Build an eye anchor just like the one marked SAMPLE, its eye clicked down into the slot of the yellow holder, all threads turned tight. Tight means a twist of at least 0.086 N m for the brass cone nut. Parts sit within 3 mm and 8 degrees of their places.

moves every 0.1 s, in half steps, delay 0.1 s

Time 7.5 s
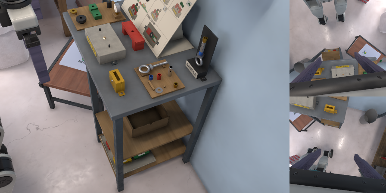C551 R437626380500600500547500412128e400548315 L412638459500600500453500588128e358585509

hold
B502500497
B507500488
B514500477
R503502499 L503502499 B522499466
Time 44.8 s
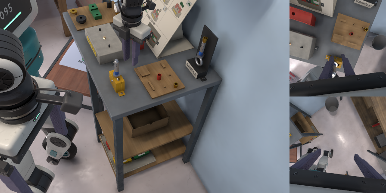C551 R456626312500600500473500404128e385548290 L499680440500600500578500438030e473587507

L602532483501478498500
L603532481499478497500
L603532481499478497500
L602532483501478498500
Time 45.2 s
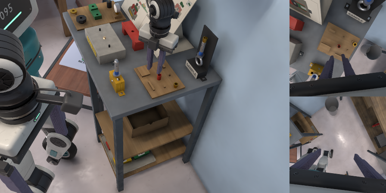C551 R457626312500600500473500404128e385548290 L521687436499600500588501452030e481591496

L593534483499480497500
L577538487499482497500
L548540491
L520538496
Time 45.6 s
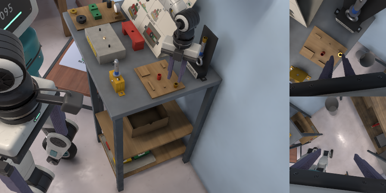C551 R457626312500600500473500404128e385548290 L540695433499600500594501465030e488599481

L505524498
L503508499
hold
hold
hold
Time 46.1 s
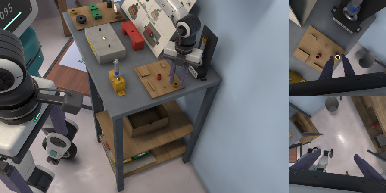C551 R456626312500600500473500404128e385548290 L541699432500600500594500465030e489603478

L500510500500498500500
L498520499500498500496e503502493
L498516499e502502492
hold
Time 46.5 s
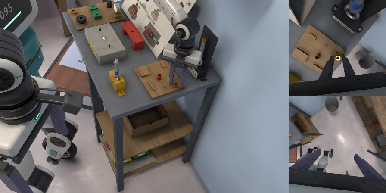C551 R457626312500600500473500404128e385548290 L541702432500600500594500466030e489603477

hold
hold
L500500500500500500496
hold
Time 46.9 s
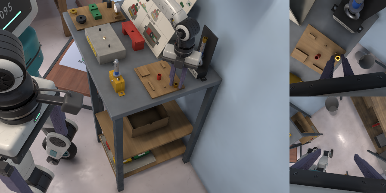C551 R456626312500600500473500404128e385548290 L541702432500600500594500465021e489603477

L500500500500500500496
hold
L500500500500500500496
hold
L500500500500500500496
L500496500
L500480500500500500505
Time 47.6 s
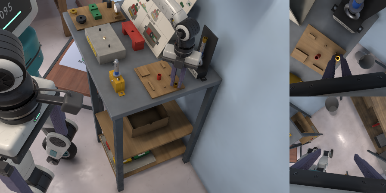C551 R457626312500600500473500404128e385548290 L541702432500600500594500466018e489603477

L498460499
L482444501
L460434501500498500500
L436440501
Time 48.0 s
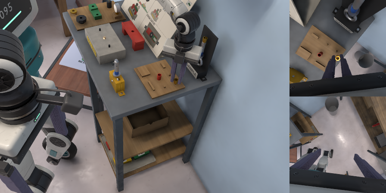C551 R457626312500600500473500404128e385548290 L540694432500600500594500465018e488599480

L417450499
L410454500
L409454502
L407454501e472466538
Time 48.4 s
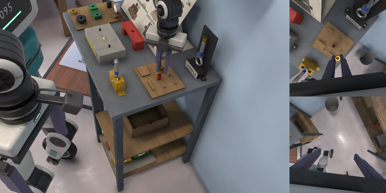C551 R457626312500600500473500404128e385548290 L523682433502600500594498466018e483589492

L408454500
L410454500
L410456500
L413468502501498503500
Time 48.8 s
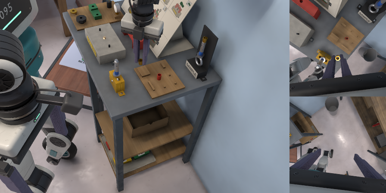C551 R456626312500600500473500404128e385548290 L503671433501600500594499466018e476582501

L420482501
L438494500e490490508
L456502500
L477504498
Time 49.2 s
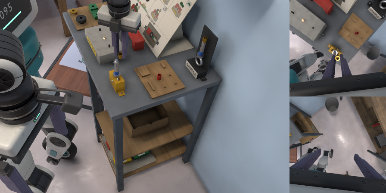C551 R456626312500600500473500404128e385548290 L486666434501600500594499467018e472580505

L494504499
hold
L500502500
hold
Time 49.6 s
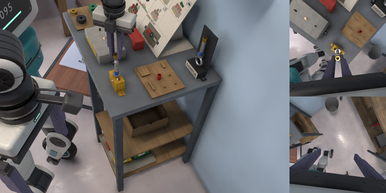C551 R457626312500600500473500404128e385548290 L483667434500600500594500467018e472579505

hold
hold
L502506501
L502512501
L500514500
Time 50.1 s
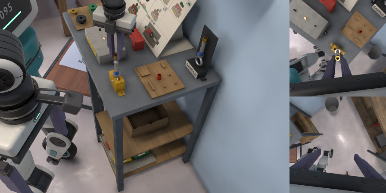C551 R456626312500600500473500404128e385548290 L483668434500600500594500467018e472580505

L500510500500508500500
L500506500500546500500
L500506500500586500500
L500506500500606500500e501502498
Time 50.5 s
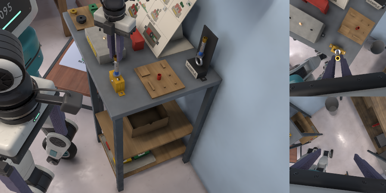C551 R456626312500600500473500404128e385548290 L483669434500600500584500445018e473581505

L499506502500610500500
L499506502500608500500
L500506500500608500500
L500506500500610500500e502506501
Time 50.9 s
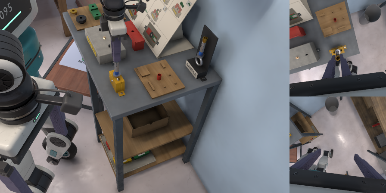C551 R456626312500600500473500404128e385548290 L483669434500600500516500401018e473582506

L500506500500610500500
L500506500500610500500
L500506500500608500500e500508504
L500506500500608500500
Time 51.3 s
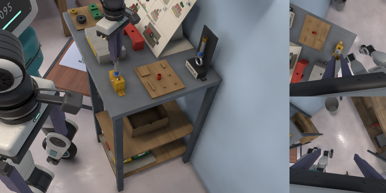C551 R456626312500600500473500404128e385548290 L483669434500600500438500422018e473584506

L500506500500610500500
L500506500500610500500e500504500
L500506500500610500500
L500506500502610501500
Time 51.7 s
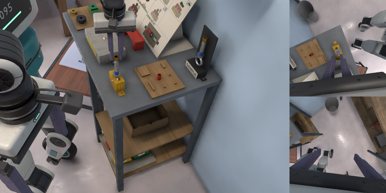C551 R456626312500600500473500404128e385548290 L483669434501600500400501494018e473585507

L500506500502608501500e503502497
L500506500500608500500
L500506500500610500500
L500506500500610500500
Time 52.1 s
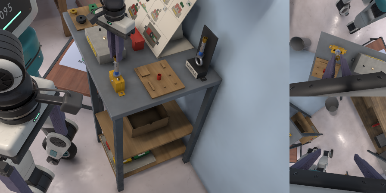C551 R456626312500600500473500404128e385548290 L483670434501600500428500569018e473586507

L500506500499608502500e500502500
L500506500502608501500
L500506500500610500500
L500506500500610500500
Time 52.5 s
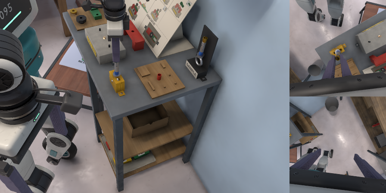C551 R456626312500600500473500404128e385548290 L483670434500600500503500600018e473587507

L500506500500610500500e501504503
L500506500500610500500
L500506500500600500510
L499504502500562500508
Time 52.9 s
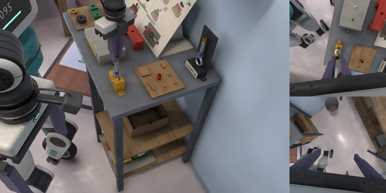C551 R456626312500600500473500404128e385548290 L483670434500600500576500565018e473588507

L499504502500522500500
hold
L500504500
hold
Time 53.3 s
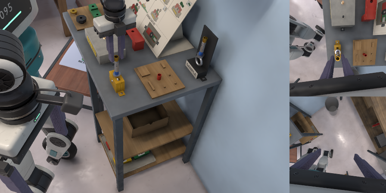C551 R457626312500600500473500404128e385548290 L483670434500600500586500550026e473589507

L500500500500492500500
L500498500500454500500e499490497
L500500500500414500500
L500500500500396500500
